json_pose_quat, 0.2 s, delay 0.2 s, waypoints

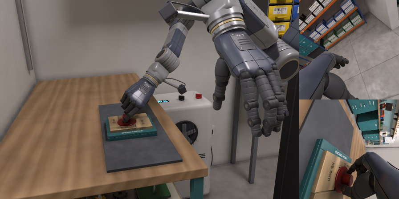R 506 -250 57, 42 -45 -79, 70 71 -3, 15, tips 15 26 125, 15 68 125, 6 45 62, -10 43 56, -22 42 51. L 505 246 237, 0 0 -100, -14 -99 0, 96, tips 15 12 123, 21 -106 124, 4 -106 125, -13 -107 122, -28 -104 102. Base. Camera 831 571 421, -42 -84 -33, -89 46 -4
{"right": {"position": [0.506, -0.250, 0.057], "rotation": [0.295, 0.352, 0.877, -0.136], "gripper": 0.015, "thumb": [0.015, 0.026, 0.125], "index": [0.015, 0.068, 0.125], "middle": [0.006, 0.045, 0.062], "ring": [-0.010, 0.043, 0.056], "little": [-0.022, 0.042, 0.051]}, "left": {"position": [0.505, 0.246, 0.237], "rotation": [0.000, -0.998, 0.069, 0.001], "gripper": 0.096, "thumb": [0.015, 0.012, 0.123], "index": [0.021, -0.106, 0.124], "middle": [0.004, -0.106, 0.125], "ring": [-0.013, -0.107, 0.122], "little": [-0.028, -0.104, 0.102]}, "base": [0.000, 0.000, 0.000]}

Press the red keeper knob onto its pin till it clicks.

{"right": {"position": [0.483, -0.249, 0.117], "rotation": [0.297, 0.351, 0.878, -0.137], "gripper": 0.052, "thumb": [0.015, 0.001, 0.125], "index": [0.015, 0.093, 0.125], "middle": [0.006, 0.045, 0.071], "ring": [-0.010, 0.041, 0.063], "little": [-0.021, 0.039, 0.057]}, "left": {"position": [0.506, 0.246, 0.237]}, "base": [0.001, 0.001, 0.001]}
